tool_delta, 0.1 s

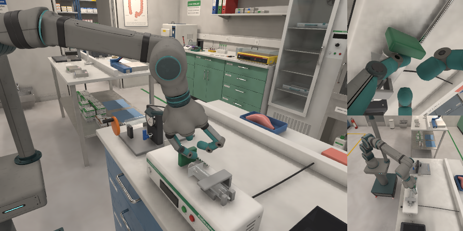R 64 352 523, 26 95 17, 79 -31 53, 19, tips 0 0 179, 25 14 132, -25 14 132. Camera 1400, 1 41 91, 100 -2 0

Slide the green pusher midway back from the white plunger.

R509500501t500501501i500500500m501500500
